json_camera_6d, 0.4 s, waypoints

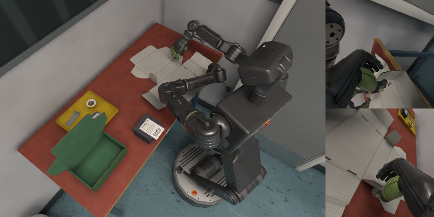R 114 -352 1399, -3 34 94, -73 63 -25, 28, tips 15 25 124, 21 67 125, 4 70 125, -12 70 122, -28 72 109. L 291 -211 1308, -44 9 89, -67 63 -39, 29, tips 15 -25 124, 21 -69 126, 4 -69 125, -12 -70 122, -27 -72 110. Base. Camera 1969, 3 -51 -86
{"right": {"position": [0.114, -0.352, 1.399], "rotation": [0.679, 0.697, -0.232, -0.734, 0.633, -0.247], "gripper": 0.028, "thumb": [0.015, 0.025, 0.124], "index": [0.021, 0.067, 0.125], "middle": [0.004, 0.070, 0.125], "ring": [-0.012, 0.070, 0.122], "little": [-0.028, 0.072, 0.109]}, "left": {"position": [0.291, -0.211, 1.308], "rotation": [0.597, 0.771, 0.222, -0.669, 0.631, -0.392], "gripper": 0.029, "thumb": [0.015, -0.025, 0.124], "index": [0.021, -0.069, 0.126], "middle": [0.004, -0.069, 0.125], "ring": [-0.012, -0.070, 0.122], "little": [-0.027, -0.072, 0.110]}, "base": [0.000, 0.000, 0.000]}

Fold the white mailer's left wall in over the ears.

{"right": {"position": [0.113, -0.352, 1.399], "rotation": [0.678, 0.698, -0.231, -0.734, 0.632, -0.247], "gripper": 0.030, "thumb": [0.015, 0.024, 0.124], "index": [0.021, 0.069, 0.125], "middle": [0.003, 0.070, 0.125], "ring": [-0.012, 0.070, 0.122], "little": [-0.027, 0.072, 0.109]}, "left": {"position": [0.288, -0.194, 1.336], "rotation": [0.599, 0.771, 0.217, -0.670, 0.631, -0.392], "gripper": 0.030, "thumb": [0.015, -0.025, 0.124], "index": [0.021, -0.069, 0.126], "middle": [0.004, -0.070, 0.125], "ring": [-0.012, -0.071, 0.122], "little": [-0.027, -0.072, 0.110]}, "base": [0.000, 0.000, 0.000]}
